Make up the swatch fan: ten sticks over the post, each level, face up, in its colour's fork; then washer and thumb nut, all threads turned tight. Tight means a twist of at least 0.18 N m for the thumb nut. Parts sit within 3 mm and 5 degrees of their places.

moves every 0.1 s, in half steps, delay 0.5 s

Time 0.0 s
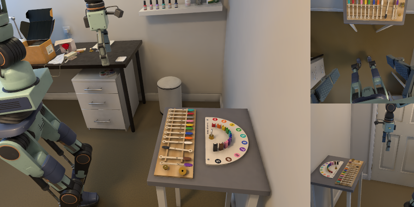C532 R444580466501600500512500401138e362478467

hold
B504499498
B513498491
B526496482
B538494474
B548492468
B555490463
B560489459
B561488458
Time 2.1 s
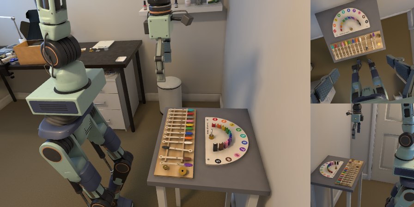C532 R501580424500600500483500401138e422478449

hold
R500506500e500506500
R500520500e500520500
R500534500e500534500
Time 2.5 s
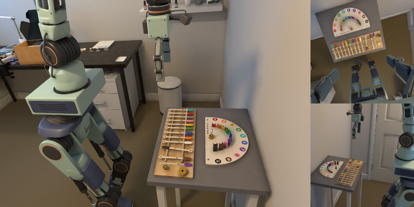C532 R500580424501600500483500401138e422478449

R500544500e502540499
R500550500e503540498
R500546500e502540499
R500540500e500540500
R500538500e498540501
R500540500e500542500
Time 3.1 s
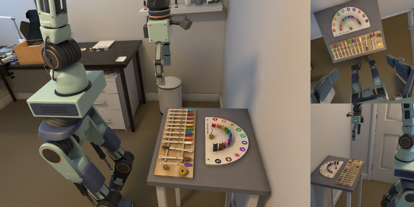C532 R500586424501600500483500401138e422484449

R500542500e500542500
R500540500e500542500
R500540500e500542500
R500538500e498540501
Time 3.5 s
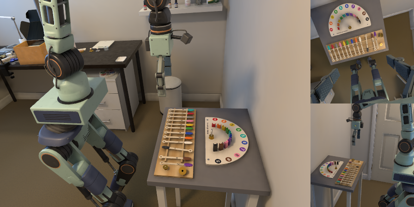C532 R500596424501600500483500401138e422493449

R500530500e497538502
R500516500e497526502
hold
hold
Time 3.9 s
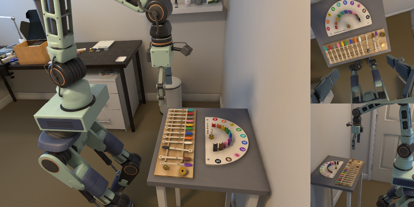C532 R500605424501600500483500401138e422502449

hold
hold
R501502502500500500460
R503506510500500500460
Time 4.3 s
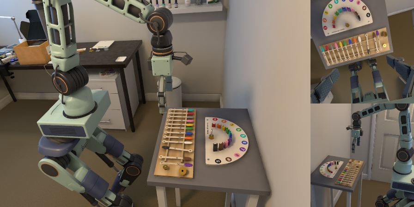C532 R500610424501600500483500401138e422508449

R507514522500500500460
R515526544500500500460
R521536562500500500460
R524546577500500500460
R527550584500500500460
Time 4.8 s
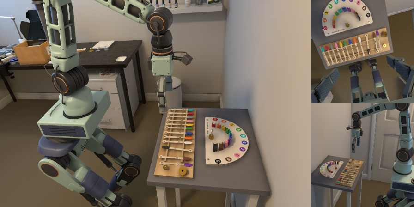C532 R500610425501600500483500401135e422508449

R529550586500500500460
R529550586500500500460
R527550584502500499467
R527552584
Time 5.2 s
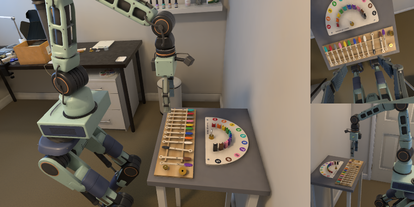C532 R504616435500600500483500401083e427509450

R524554569
R520560557
R513562538
R507560522
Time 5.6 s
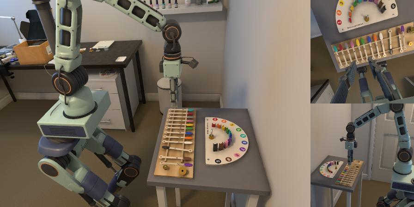C532 R510628454500600499483499401025e437512451

R503548510
R501532504
R500516500
hold
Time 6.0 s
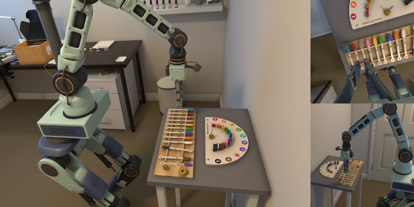C532 R515641469500600500483500401014e449517454

hold
hold
R501508502
R501516502500498500500
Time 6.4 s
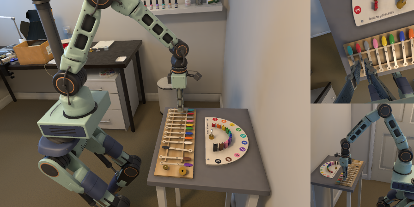C532 R515650471500600500483500401014e453520455

R500518500
R500514500
R500510500
R500506500500500500486
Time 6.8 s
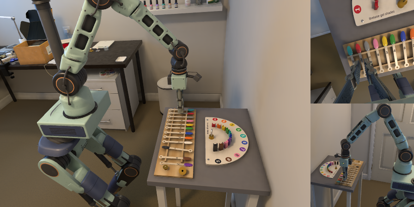C532 R516651471500600500483500401014e454520455

hold
hold
hold
hold
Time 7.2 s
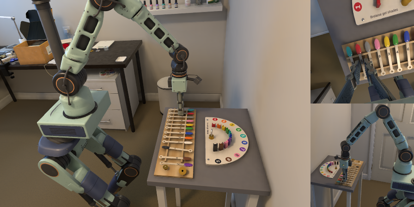C532 R516654471500600500484500401014e456522455

hold
R500498500
R500488500
R500474500
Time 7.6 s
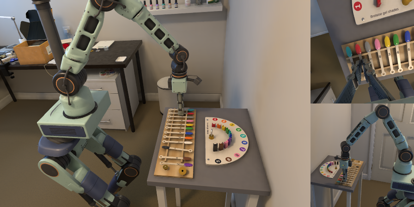C532 R516654471500600500484500401007e456522455

R506450495500494500500
R517434485500480500500
R537448463498452501500
R557474443498426501500
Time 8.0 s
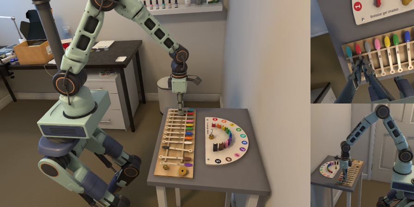C532 R516653471500600500484500401007e455521455

R567494433500414500500
R568500430502412499500
R569502429500410500500e539542439
R569502432500410500500
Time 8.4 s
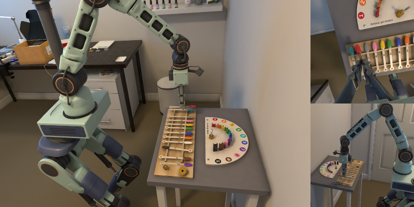C532 R520641467501600500502499400007e451519452

R562502436499418498500
R554504445500428497500
R535512464499452498500
R519520481499476498500
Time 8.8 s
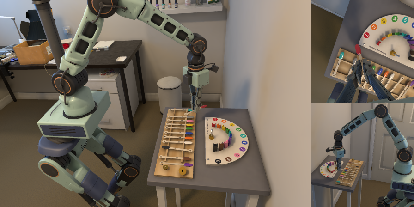C532 R535641452500600500564500423007e460527440

R506514498
hold
hold
hold
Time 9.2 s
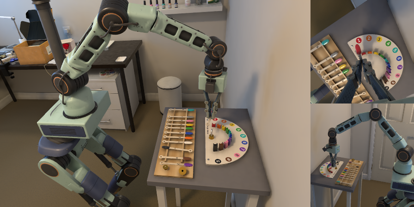C532 R546642440500600500593500464007e467536431

hold
R500500500
hold
R499504498
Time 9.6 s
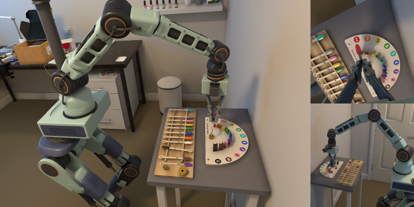C532 R547644440501600500595499468007e467537430

R499508498
R499510498
R498512501501498502500
R501518502500494500500
R501516502500498500500
R500510503500508500500
R500504500
